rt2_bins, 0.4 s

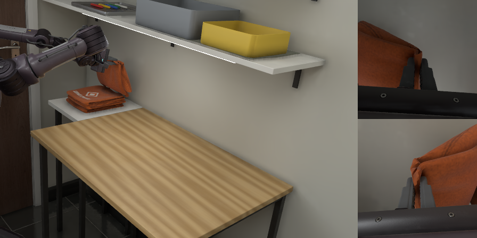R 705 -235 237, 96 -18 -24, -22 9 -97, 8. L 770 -86 237, 89 -39 -25, 22 -10 97, 8. Base. Camera -885 -1226 722, 86 34 -37, 40 -91 10

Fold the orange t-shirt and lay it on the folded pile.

0 114 134 114 134 138 128 243 115 134 114 132 137 128 237 128 128 128
